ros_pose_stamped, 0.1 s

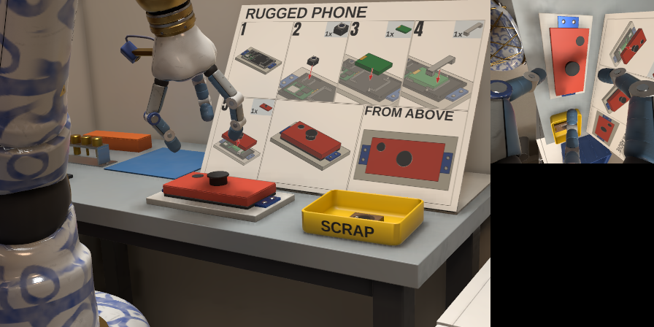R 378 -83 116, 30 -9 -95, 68 -68 28, 79, tips 0 -48 146, 41 24 146, -41 23 146. Camera -543 -471 329, 91 33 -26, 32 -94 -6
pose: {position: {x: 0.3782, y: -0.0827, z: 0.1159}, orientation: {x: 0.909, y: 0.386, z: 0.123, w: 0.100}}
gripper: {position: 0.0787}
thumb: {thumb_x: 0.0000, thumb_y: -0.0476, thumb_z: 0.1463}
index: {index_x: 0.0408, index_y: 0.0238, index_z: 0.1464}
middle: {middle_x: -0.0411, middle_y: 0.0234, middle_z: 0.1464}

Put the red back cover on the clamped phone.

pose: {position: {x: 0.3662, y: -0.0796, z: 0.1344}, orientation: {x: 0.895, y: 0.381, z: 0.181, w: 0.145}}
gripper: {position: 0.0798}
thumb: {thumb_x: 0.0000, thumb_y: -0.0477, thumb_z: 0.1462}
index: {index_x: 0.0411, index_y: 0.0237, index_z: 0.1471}
middle: {middle_x: -0.0419, middle_y: 0.0237, middle_z: 0.1463}
